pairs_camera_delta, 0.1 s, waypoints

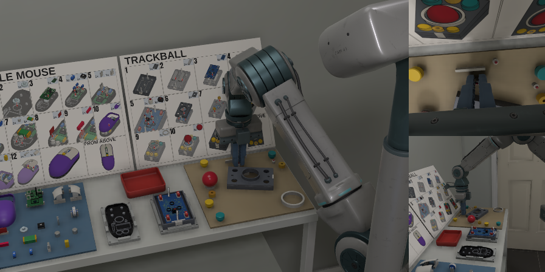R 89 64 1783, 2 84 54, 96 -16 22, 6. Camera 1857, -2 -84 -54

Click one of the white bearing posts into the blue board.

position x=-15 y=-28 z=-39 rotation rx=+0.0 ry=+0.0 rz=-0.1 grip=-3
